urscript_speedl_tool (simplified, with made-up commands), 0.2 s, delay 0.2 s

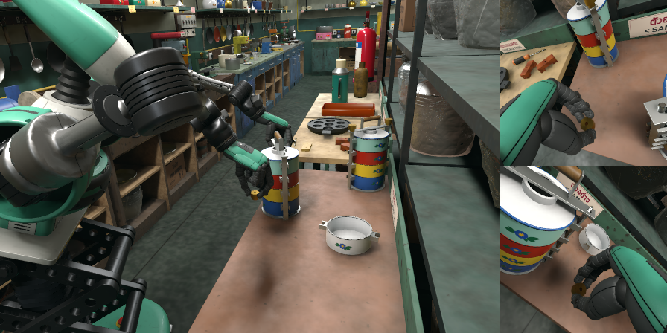R -10 388 783, 0 100 0, 99 0 -16, 14, tips 16 31 124, 24 59 125, 6 60 126, -10 43 55, -22 42 51. L 75 389 1051, 6 98 -20, -95 0 -31, 14, tips 15 -29 124, 24 -57 126, 6 -59 125, -10 -43 56, -22 -42 51. Base. Camera 507, -2 38 92, 100 6 0

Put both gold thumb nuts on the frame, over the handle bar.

right: speedl(in_tool([0.035, 0.062, -0.199, 0.00, 0.01, -1.02]), a=5)
right: rq_move(255)
right: set_thumb([0.000, 0.000, 0.000])
right: set_index([0.000, 0.000, 0.000])
right: set_middle([0.000, 0.000, 0.000])
right: set_ring([0.000, 0.000, 0.000])
right: set_little([0.000, 0.000, 0.000])
left: speedl(in_tool([0.093, 0.037, -0.188, 0.11, 0.02, -0.45]), a=5)
left: rq_move(255)
left: set_thumb([0.000, 0.000, 0.000])
left: set_index([0.000, 0.000, 0.000])
left: set_middle([0.000, 0.000, 0.000])
left: set_ring([0.000, 0.000, 0.000])
left: set_little([0.000, 0.000, 0.000])
set_base([0.000, 0.000, 0.00])
